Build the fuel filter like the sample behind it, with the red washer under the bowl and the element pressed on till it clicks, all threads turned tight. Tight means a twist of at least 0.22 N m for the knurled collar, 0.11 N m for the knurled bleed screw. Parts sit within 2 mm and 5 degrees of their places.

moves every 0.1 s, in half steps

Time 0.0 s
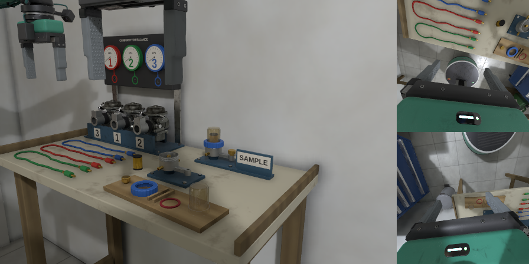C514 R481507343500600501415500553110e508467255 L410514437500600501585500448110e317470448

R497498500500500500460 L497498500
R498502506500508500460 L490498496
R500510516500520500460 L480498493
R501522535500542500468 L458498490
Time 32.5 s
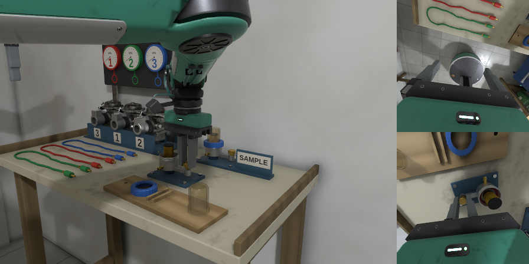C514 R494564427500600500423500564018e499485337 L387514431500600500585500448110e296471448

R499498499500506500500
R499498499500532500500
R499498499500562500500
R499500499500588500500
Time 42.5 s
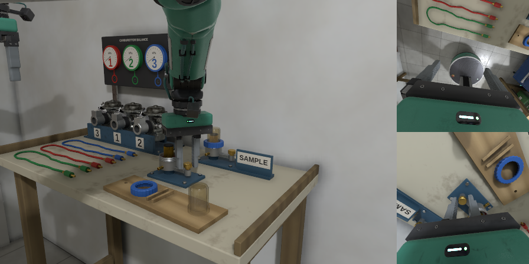C514 R494564428500600500407500463027e495471342 L387514431500600500585500448110e296471448

R500498497500438500500
R500498497501412501500
R499498499501394501500
R499498499500388500500
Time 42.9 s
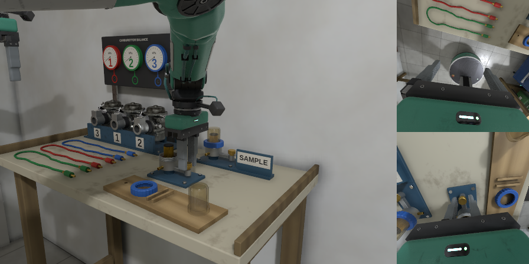C514 R494564428500600500453500412027e496474340 L387514431500600500585500448110e296471448

R499498499500386500500
R500498497500386500500
R500498497501386501500
R499498499501386501500e500514503
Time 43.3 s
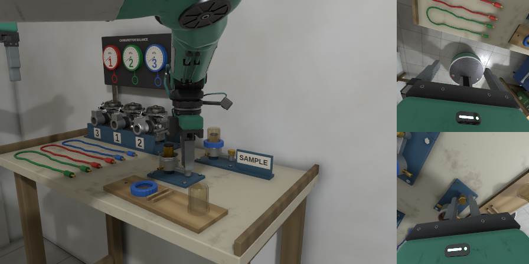C514 R494564427500600500536500407027e498478339 L387514431500600500585500448110e296471448

R499498499500386500500
R499496499500386500500
R500498497501386501500
R500498500501386501500
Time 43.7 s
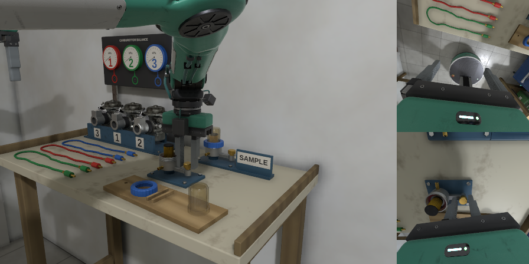C514 R494564428500600500594500467027e498480338 L387514431500600500585500448110e296471448

R500500497500386500500e498510506
R499498499500386500500
R499498499501386501500
R500498497501384501500
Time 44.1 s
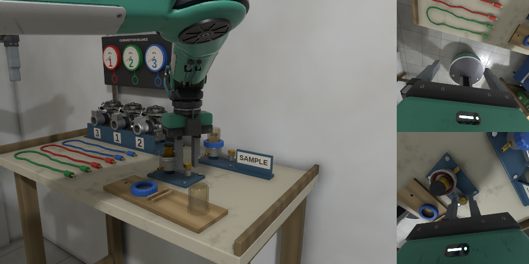C514 R494564428500600500587500550027e499482338 L387514431500600500585500448110e296471448

R500498497501386501500
R499498499500386500500e496508507
R499498499500386500500
R499496499500386500500
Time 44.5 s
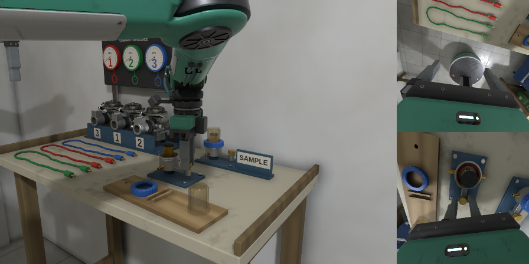C514 R494564428500600500518500598027e499483337 L387514431500600500585500448110e296471448

R499498499500386500500
R499498499501386501500
R499498499500390503500e496508507
R500500497500410500500
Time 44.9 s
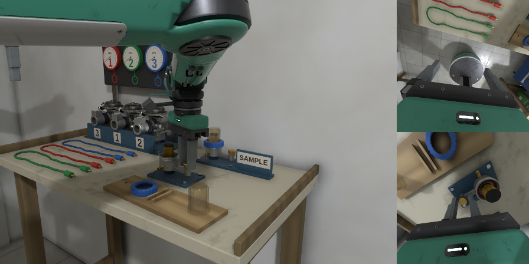C514 R494564428500600500440500580027e499485337 L387514431500600500585500448110e296471448

R499498499500436500473
R499498499500464500500
hold
hold
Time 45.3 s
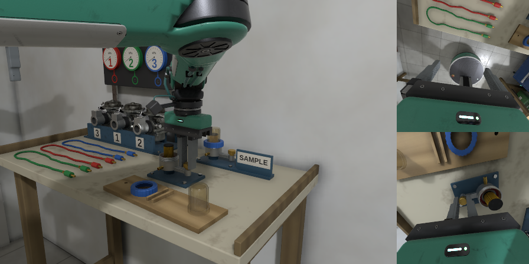C514 R494564427500600500423500564018e500485337 L387514431500600500585500448110e296471448

R499498499500506500500
R499498499500532500500
R499498499500562500500
R499498499500588500500
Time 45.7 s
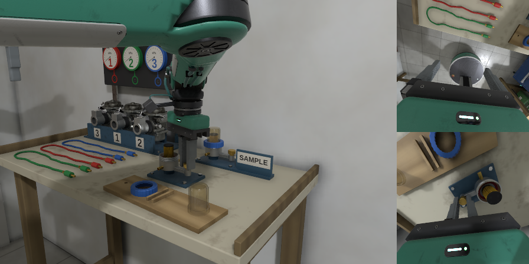C514 R494564428500600500448500585018e500485337 L387514431500600500585500448110e296471448

R499498499499606499500
R499498499499614499500e493492507
R500498497499614499500
R500498497499614499500
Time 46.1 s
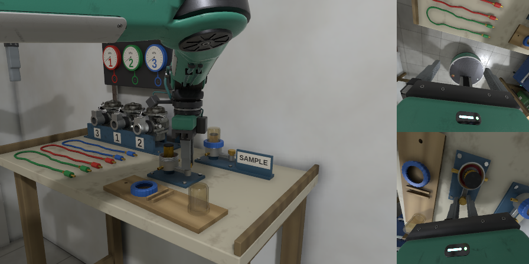C514 R494564428500600500530500596018e499484337 L387514431500600500585500448110e296471448

R500498497499614499500
R500498497499614499500
R500498497499614499500e493490507
R500498497499614499500
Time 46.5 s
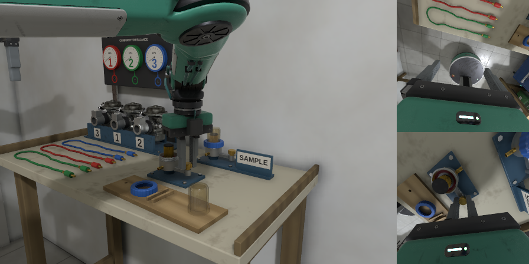C514 R494564428500600500592500540018e499482338 L387514431500600500585500448110e296471448

R498498496499614499500
R498498496499614499500
R498498496499614499500
R498498496499614499500e492488509
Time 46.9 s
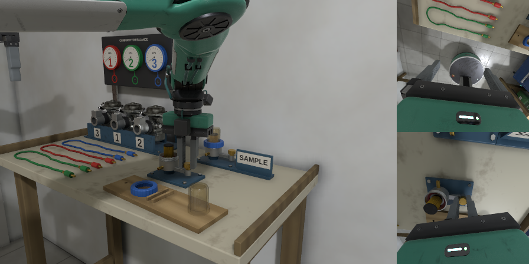C514 R494564428500600500590500456018e498481338 L387514431500600500585500448110e296471448

R498498496499614499500
R497498497499614499500
R497498497499614499500
R497498497499614499500
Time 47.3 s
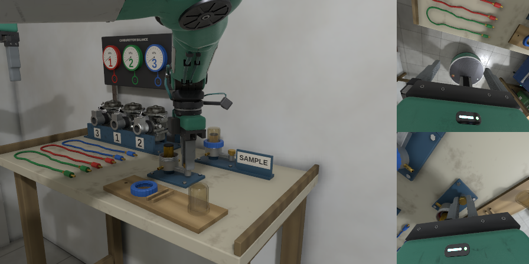C514 R494564428500600501525500403018e498478339 L387514431500600500585500448110e296471448

R497498497499614499500
R497498497499614499500e490490515
R497498497499614499500
R497498497500614500500
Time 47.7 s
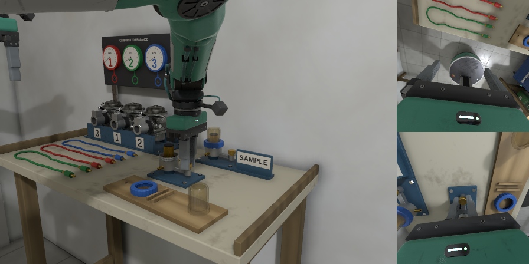C514 R494565428501600500443501418018e496475340 L387514431500600500585500448110e296471448

R497498497500612500500
R497498497499592501500
R497498497500564500500e491494513
R497498497500534500500
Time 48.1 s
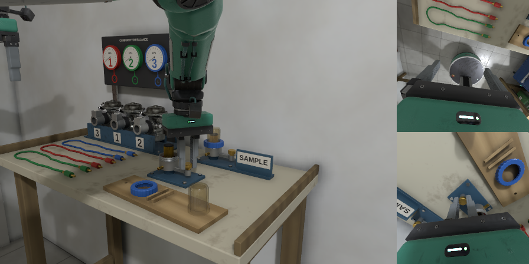C514 R494565428500600500406500465018e495472341 L387514431500600500585500448110e296471448

hold
hold
R499498499500500500510
R499498499500500500509
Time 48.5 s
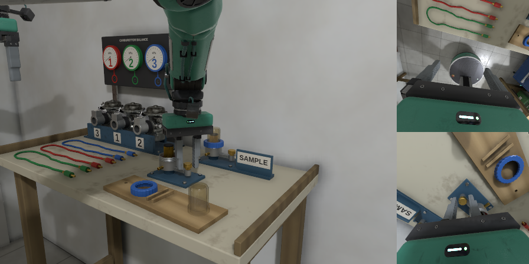C514 R494565428500600500406500467028e495472341 L387514431500600500585500448110e296471448

R499498499
hold
R500498497500494500500
R500498497500468500500
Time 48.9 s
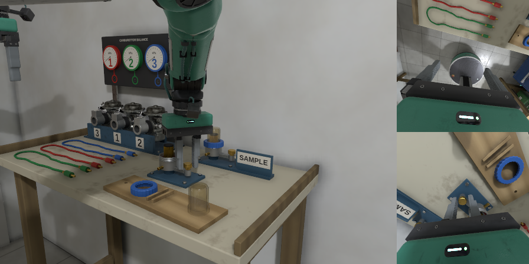C514 R494565428500600500407500463027e495472341 L387514431500600500585500448110e296471448

R499498499500438500500
R499498499500412500500
R499498499501394501500
R500498497501386501500
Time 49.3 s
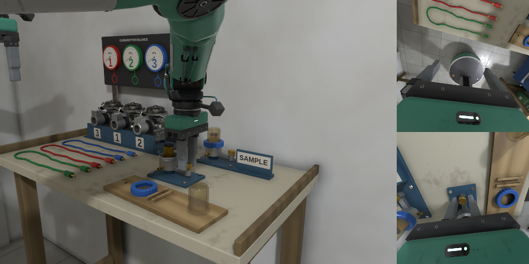C514 R494565428500600500453500412027e496475340 L387514431500600500585500448110e296471448

R500498497500386500500
R500498500500386500500e498512506
R500498500500386500500
R499498499501386501500
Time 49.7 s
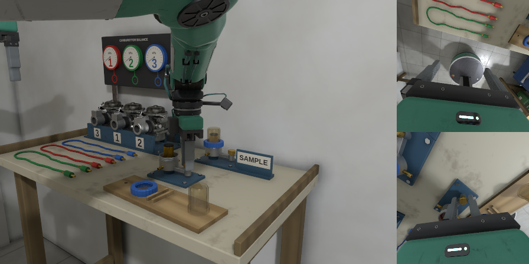C514 R494565428500600500536500407027e497477340 L387514431500600500585500448110e296471448

R498498496501386501500
R500498497501386501500
R499498499500386500500
R499498499500386500500
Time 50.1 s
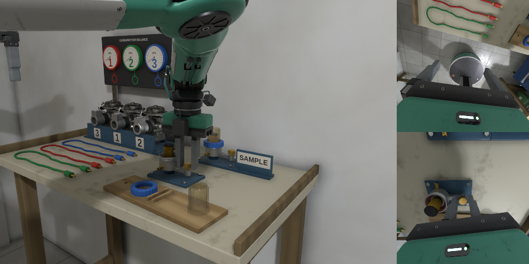C514 R494565428500600500594500467027e498480338 L387514431500600500585500448110e296471448

R499498499501386501500e499512504
R500498497501386501500
R500498497500386500500
R500498497500386500500
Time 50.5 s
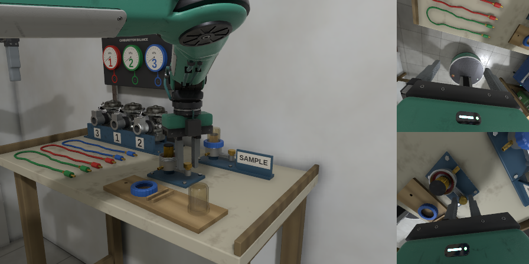C514 R494565427500600500587500550027e499482338 L387514431500600500585500448110e296471448

R499498499501386501500e499510504
R499498499501386501500
R499498499501386501500
R499498499500386500500
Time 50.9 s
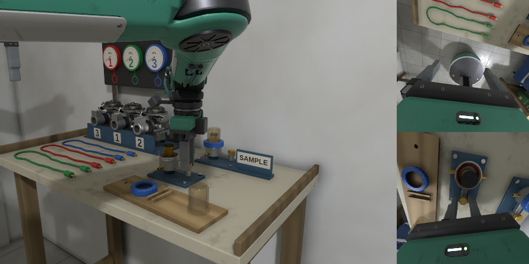C514 R494565427500600500518500598027e499484337 L387514431500600500585500448110e296471448

R499498499500386500500
R499498499500386500500e495504509
R500498497500390500500
R499496499500408500500
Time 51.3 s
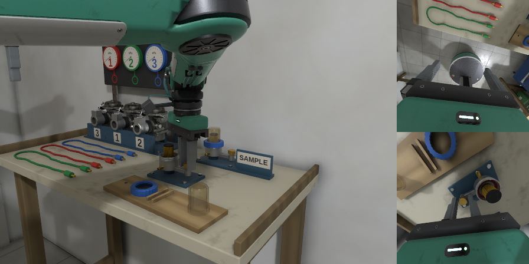C514 R494565428500600500440500580027e499485337 L387514431500600500585500448110e296471448

R499498499500434500473
R500500497500466500500
hold
hold
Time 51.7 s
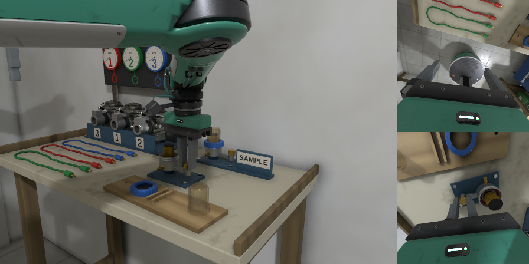C514 R494564427501600500424500565018e500485337 L387514431500600500585500448110e296471448

R499498499500504500500
R499498499500530500500
R499498499500562500500
R499498499500590500500
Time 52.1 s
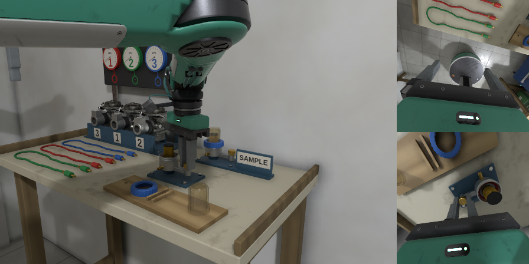C514 R494564428500600500448500585018e499485337 L387514431500600500585500448110e296471448

R499498499500606500500
R499498499500612500500e495496509
R500498497500614500500
R500498497499614499500
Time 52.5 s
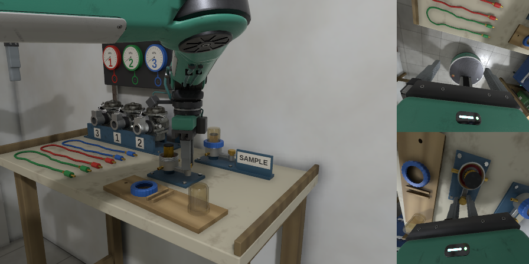C514 R494565428500600500530500596018e499484337 L387514431500600500585500448110e296471448

R500498497499614499500e494494510
R500498497499614499500
R500498497499614499500
R500498497499614499500
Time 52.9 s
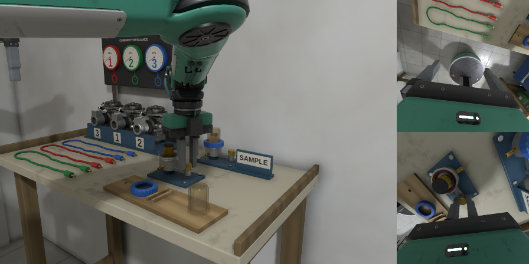C514 R494565428500600500592500540018e499482338 L387514431500600500585500448110e296471448

R498498496499616499500e493490507
R498498496499616499500
R498498496499614499500
R498498496499614499500
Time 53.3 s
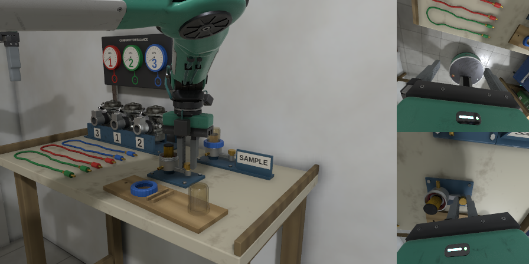C514 R494565428500600500590500456018e498480338 L387514431500600500585500448110e296471448

R498498496499614499500
R498498496499614499500e492492512
R497498497499614499500
R497498497499614499500
